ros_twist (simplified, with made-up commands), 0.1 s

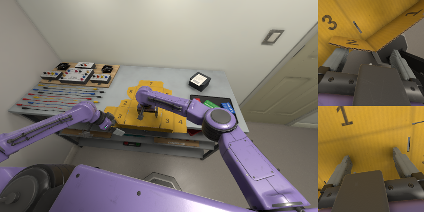R 488 166 866, 11 1 -99, 11 -99 0, 93. L 346 306 897, 18 -34 -92, -60 -78 17, 94. Base. Head 13 53. Camera 119 15 1475, 59 13 -80, 22 -98 0

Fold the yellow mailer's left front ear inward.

right_twist: {linear: {x: 0.000, y: 0.000, z: 0.000}, angular: {x: 0.00, y: 0.00, z: 0.00}}
right_gripper: {position: 0.094}
left_twist: {linear: {x: 0.037, y: -0.070, z: 0.001}, angular: {x: 0.23, y: -0.05, z: -0.69}}
left_gripper: {position: 0.094}
cmd_vel: {linear: {x: 0.000, y: 0.000}, angular: {z: 0.00}}
head: {pan: 0.00, tilt: 0.00}
